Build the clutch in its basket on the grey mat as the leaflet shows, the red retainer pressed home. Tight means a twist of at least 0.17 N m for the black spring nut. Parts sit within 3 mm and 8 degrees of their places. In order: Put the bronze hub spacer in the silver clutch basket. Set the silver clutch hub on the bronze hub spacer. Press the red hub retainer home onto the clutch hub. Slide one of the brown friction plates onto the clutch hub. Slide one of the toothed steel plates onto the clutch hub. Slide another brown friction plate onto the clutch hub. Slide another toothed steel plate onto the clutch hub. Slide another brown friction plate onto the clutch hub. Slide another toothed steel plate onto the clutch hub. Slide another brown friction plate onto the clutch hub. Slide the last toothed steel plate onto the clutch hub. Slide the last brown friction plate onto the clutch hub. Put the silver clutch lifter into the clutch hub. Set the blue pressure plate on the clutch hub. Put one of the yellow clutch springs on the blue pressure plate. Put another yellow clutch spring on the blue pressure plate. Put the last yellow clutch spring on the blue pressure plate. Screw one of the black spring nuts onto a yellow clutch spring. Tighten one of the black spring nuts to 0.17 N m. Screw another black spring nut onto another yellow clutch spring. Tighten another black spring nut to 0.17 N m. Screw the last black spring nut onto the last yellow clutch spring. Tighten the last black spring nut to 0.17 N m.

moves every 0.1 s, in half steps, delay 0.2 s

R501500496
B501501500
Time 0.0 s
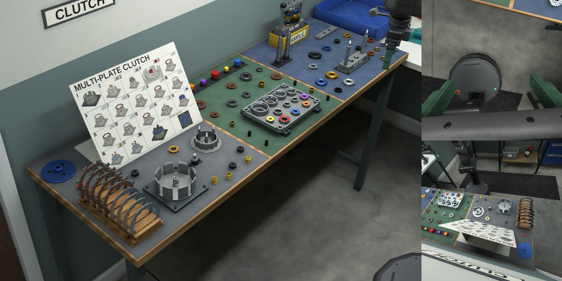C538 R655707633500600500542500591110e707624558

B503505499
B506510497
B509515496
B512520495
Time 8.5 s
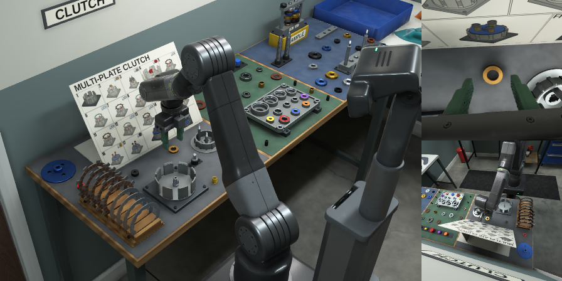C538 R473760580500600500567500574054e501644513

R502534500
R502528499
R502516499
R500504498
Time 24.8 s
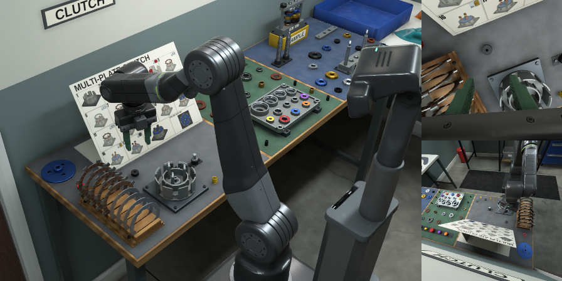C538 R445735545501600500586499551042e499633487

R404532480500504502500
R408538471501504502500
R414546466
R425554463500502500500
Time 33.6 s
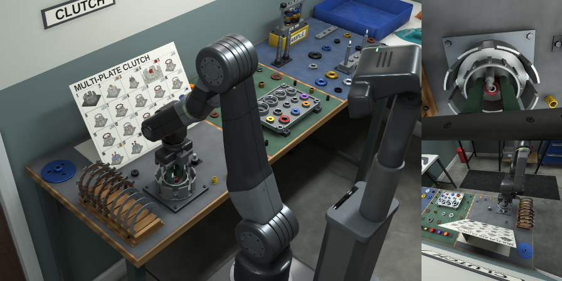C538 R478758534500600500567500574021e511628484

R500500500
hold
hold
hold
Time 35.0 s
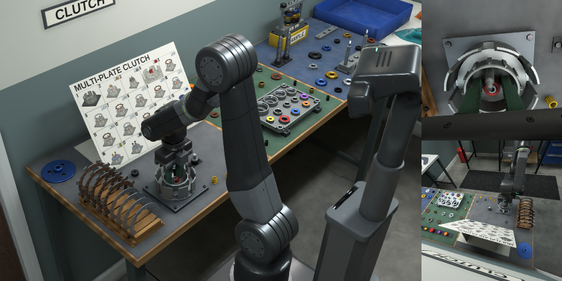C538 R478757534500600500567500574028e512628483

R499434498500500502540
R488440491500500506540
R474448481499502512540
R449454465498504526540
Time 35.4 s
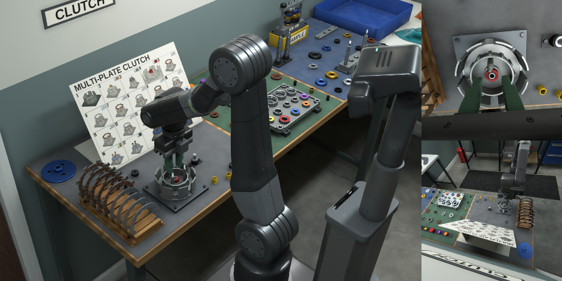C538 R477744533498600500567501574028e521624476

R424460448494506540540
R414468441495506546540
R410476440494506548533
R418486442494504540500
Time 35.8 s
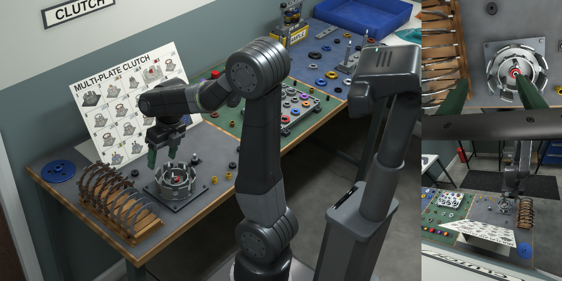C538 R464734525476597498567518572087e529623468

R430498449497504530500
R453512466498502518500
R476520482
R492516492
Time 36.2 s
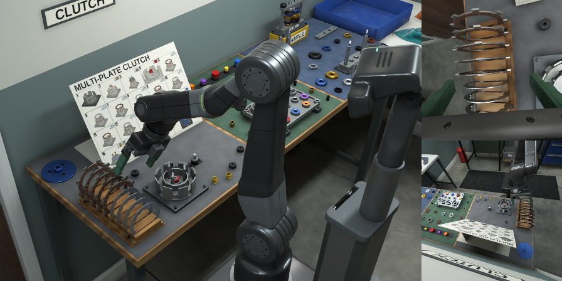C538 R447732513451587497562537569110e529622466

hold
hold
hold
hold
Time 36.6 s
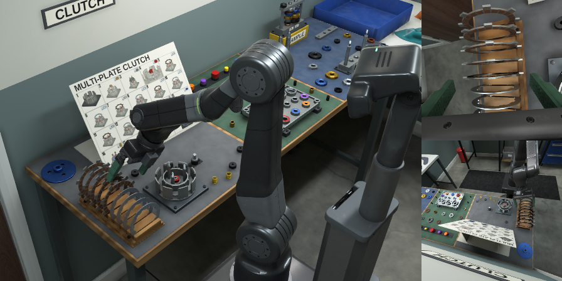C538 R446735511450587496562538569110e528623467

hold
R500500502
hold
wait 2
R495518495
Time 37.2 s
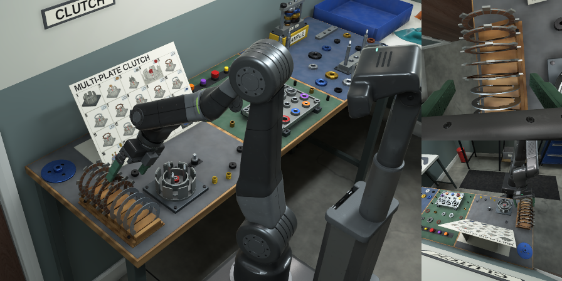C538 R445735512450587496562538569110e527623467

R490538489
R489542487
R491534487
R496518493
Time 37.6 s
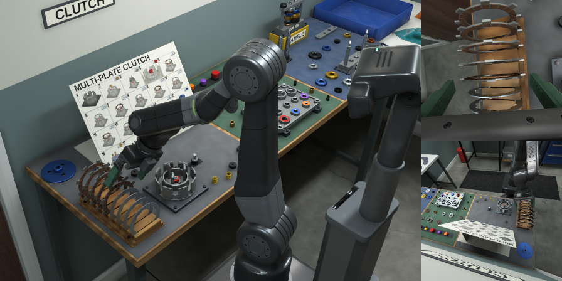C538 R444741510450587496562538569110e522623469

R500506498
hold
R502498500500500500470
R500498500
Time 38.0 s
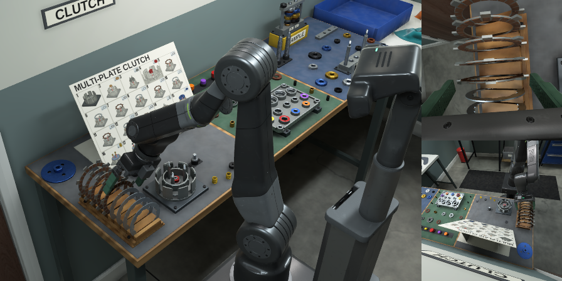C538 R443744509450587496562538569110e520624470

R500500498
hold
hold
hold
hold
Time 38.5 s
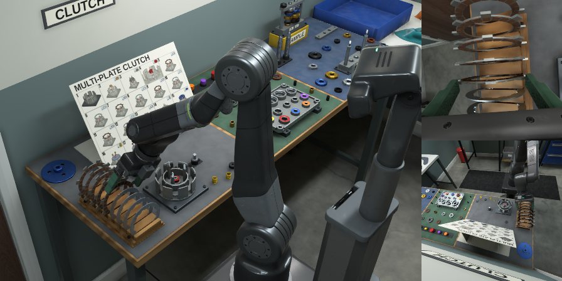C538 R443744509450587496562538569097e520624470

hold
R500474500
R502446500
R504424501
R507412504498502501500
R519408513491508502500
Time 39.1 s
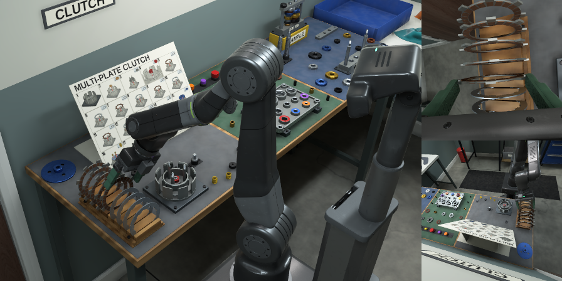C538 R443736509451587496562538569097e528622466

R533416523481514503500
R540442529466528506500
R543470534453540507500
R545492536445546507500
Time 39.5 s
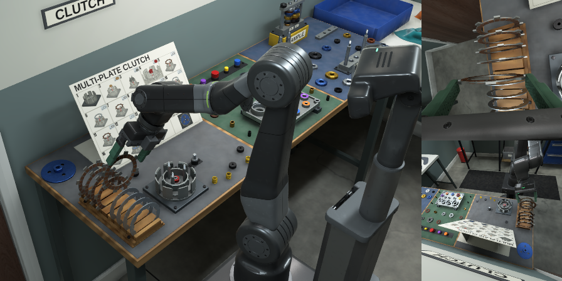C538 R448717512448585491566547558097e538622461

R545502534445546507500
R546510530447546507500
R547514526447546507500
R545520526445544507500
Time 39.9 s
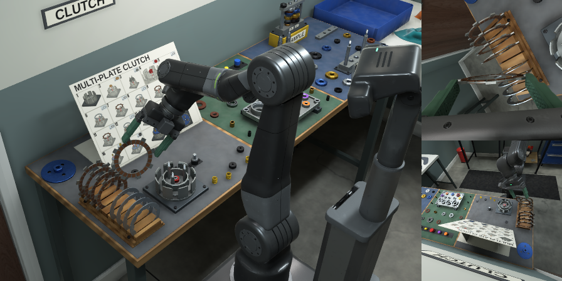C538 R458716520438575478575565509097e535622465

R543522525444544509500
R542526521444546509500
R543528519447546507500
R541528517447546505500
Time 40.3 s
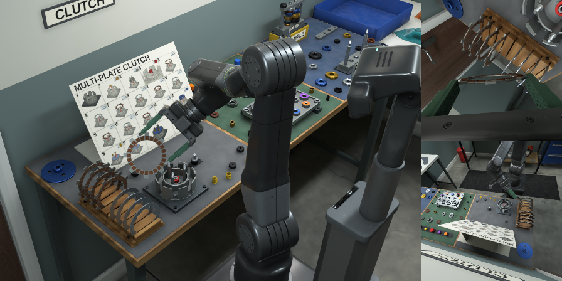C538 R468720526425560473565562456097e533623475

R540528514447544507500
R538530514447544507500
R538534512445546507500
R540540512447544507500
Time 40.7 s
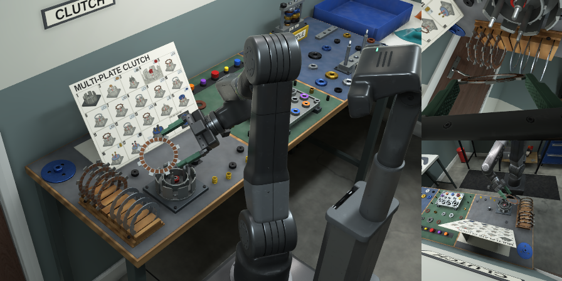C538 R478727530413545480539537416097e534625486

R540546514453540507500
R528548513470524503500
R513544505489510501500
R504526501
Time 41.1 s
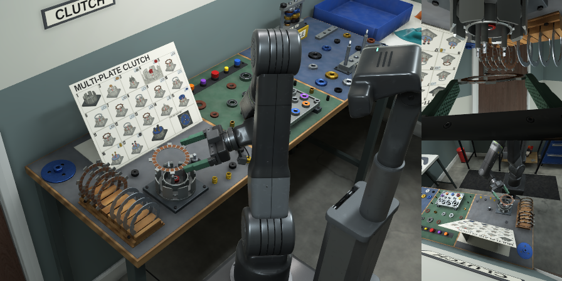C538 R486736533406535493508502400097e538630501

hold
hold
hold
hold
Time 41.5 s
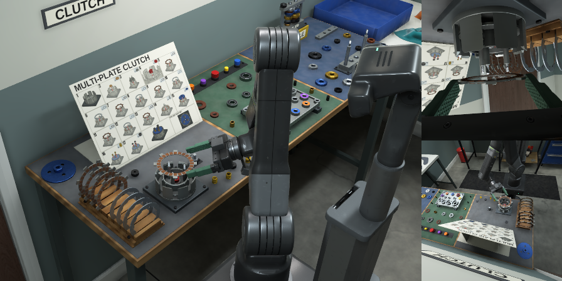C538 R487741534406534495506500400097e539631505

hold
R499498498
hold
hold
R499500498
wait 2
R499512498
R499528498
R500536498
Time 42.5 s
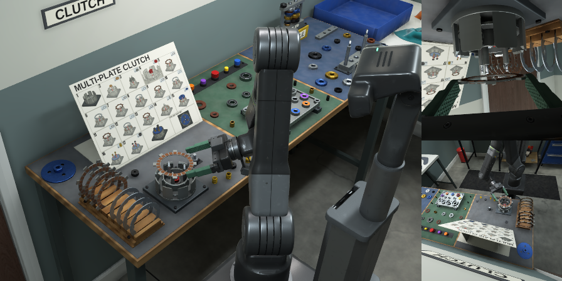C538 R487741533406534495506501400097e539632506

R500534498
R500530498
R500524500500500500513
R500514500
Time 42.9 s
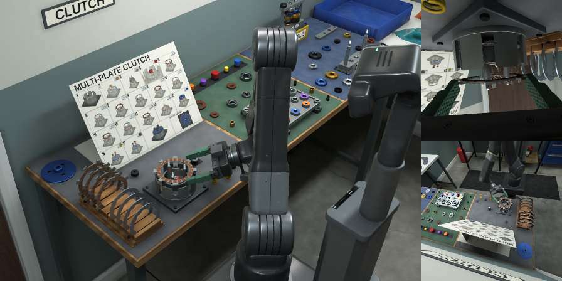C538 R487748533406534495506501400097e539637515

hold
hold
hold
hold
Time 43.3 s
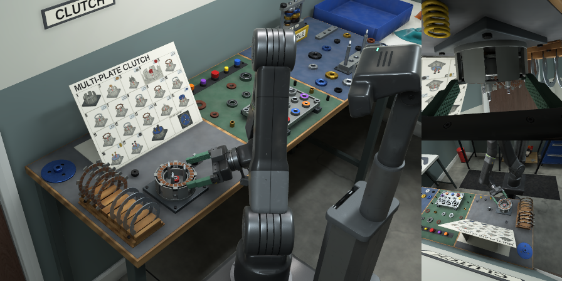C538 R487751534406534495506500400103e539638518

hold
hold
R497474495502498500500
R496448491509492498500
R489444477526480496500
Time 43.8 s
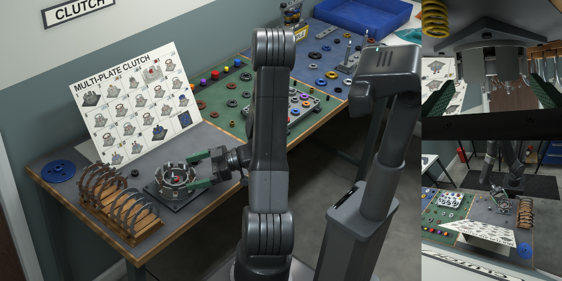C538 R487750534406534494506500400110e539637515

R485452463540468496500
R482464458549460494500
R482474458551458494500
R480484458551458494500
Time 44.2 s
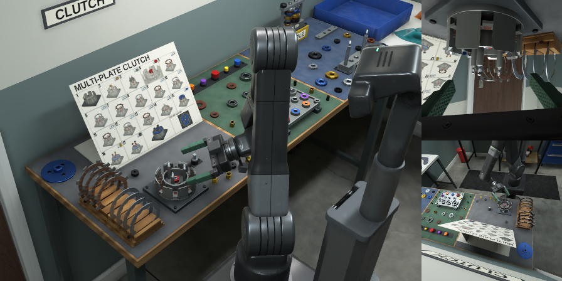C538 R484739528409539486524522406110e535628497

R480490458551458492500
R480492456549458492500
R480494456549458494500
R482496458551458494500
